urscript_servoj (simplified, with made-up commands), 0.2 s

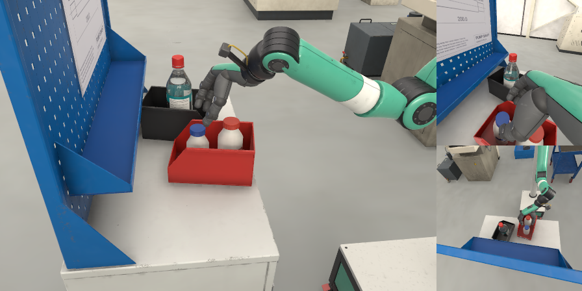R joints -4 36 83 -37 -90 88, 831 -77 186, 46 2 -89, 8 -100 1, 60, tips 21 18 153, 30 98 155, 6 98 155. Camera 905 718 631, -11 -82 -57, -99 12 2
servoj([-0.0660, 0.6227, 1.4523, -0.6530, -1.5780, 1.5438])
rq_move(126)
set_thumb([0.021, 0.018, 0.153])
set_index([0.030, 0.098, 0.155])
set_middle([0.006, 0.098, 0.155])

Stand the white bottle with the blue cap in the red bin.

servoj([-0.0666, 0.6277, 1.5570, -0.6573, -1.6678, 1.4749])
rq_move(72)
set_thumb([0.021, 0.003, 0.153])
set_index([0.030, 0.112, 0.155])
set_middle([0.006, 0.113, 0.155])
